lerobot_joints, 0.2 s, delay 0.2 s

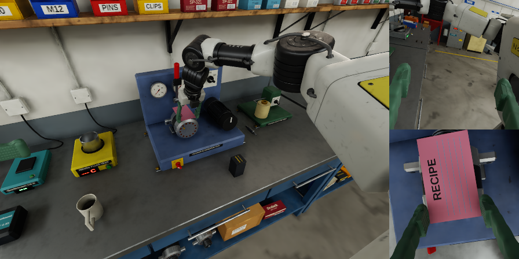R joints 115 21 -107 58 -66 1 -51, 769 -275 132, 36 0 -93, 0 -100 0, 75. L joints 54 53 -10 125 -56 45 -100, 377 158 390, -17 -98 -9, -98 16 8, 124. Torso joints 549. Camera 141 -35 589, 72 -31 -62, -40 -92 0
{"right_j1.pos": 115.1, "right_j2.pos": 21.4, "right_j3.pos": -106.7, "right_j4.pos": 58.0, "right_j5.pos": -66.2, "right_j6.pos": 1.2, "right_j7.pos": -51.4, "right_grip.pos": 61, "left_j1.pos": 53.7, "left_j2.pos": 53.4, "left_j3.pos": -10.4, "left_j4.pos": 124.6, "left_j5.pos": -56.0, "left_j6.pos": 45.5, "left_j7.pos": -100.3, "left_grip.pos": 100, "t1.pos": 549.1}

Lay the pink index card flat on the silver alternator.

{"right_j1.pos": 114.7, "right_j2.pos": 21.4, "right_j3.pos": -106.8, "right_j4.pos": 58.0, "right_j5.pos": -65.8, "right_j6.pos": 1.0, "right_j7.pos": -51.5, "right_grip.pos": 73, "left_j1.pos": 53.8, "left_j2.pos": 53.4, "left_j3.pos": -10.5, "left_j4.pos": 124.5, "left_j5.pos": -56.0, "left_j6.pos": 45.5, "left_j7.pos": -100.3, "left_grip.pos": 100, "t1.pos": 549.1}
